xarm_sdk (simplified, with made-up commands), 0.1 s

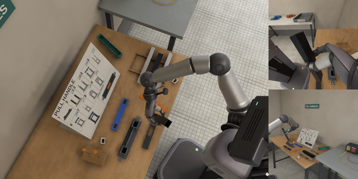R 358 34 245, -75 -11 -65, 3 98 -19, 26, tips 14 20 105, 18 59 107, 4 60 105, -9 34 55. Base. Camera 294 354 1349, 21 -31 -93, -81 -59 1
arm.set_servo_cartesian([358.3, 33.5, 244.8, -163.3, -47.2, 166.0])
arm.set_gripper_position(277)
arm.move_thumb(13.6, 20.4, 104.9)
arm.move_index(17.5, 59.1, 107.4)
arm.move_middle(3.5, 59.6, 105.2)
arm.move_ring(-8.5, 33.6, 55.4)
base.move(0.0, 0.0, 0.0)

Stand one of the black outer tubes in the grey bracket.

arm.set_servo_cartesian([347.4, 42.4, 250.5, -164.5, -50.1, 168.4])
arm.set_gripper_position(119)
arm.move_thumb(15.8, 45.8, 96.0)
arm.move_index(17.1, 42.3, 103.4)
arm.move_middle(3.8, 51.4, 102.2)
arm.move_ring(-8.5, 33.6, 55.7)
